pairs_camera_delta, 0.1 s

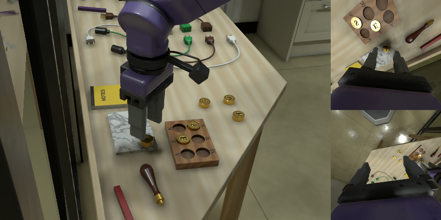R 280 -230 673, -5 79 61, -51 51 -70, 94. L -35 24 698, -5 79 61, -51 51 -70, 45. Camera 504, 5 -79 -61

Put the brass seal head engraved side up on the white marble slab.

R: position x=+0 y=+0 z=+0 | L: position x=+0 y=+5 z=+3
